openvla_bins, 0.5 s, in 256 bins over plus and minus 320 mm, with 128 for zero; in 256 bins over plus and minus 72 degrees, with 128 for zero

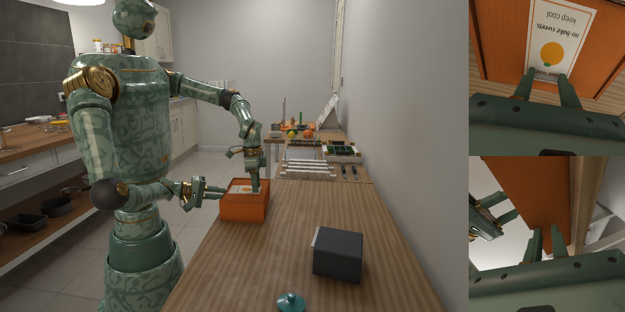R -47 142 1108, 95 12 28, -21 91 35, 16. L 80 111 1074, 11 96 26, 22 -28 94, 40. Base. Camera 500, -3 -96 -28

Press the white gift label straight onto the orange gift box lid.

129 129 128 128 128 128 37 116 128 131 128 128 128 93 128 128 128
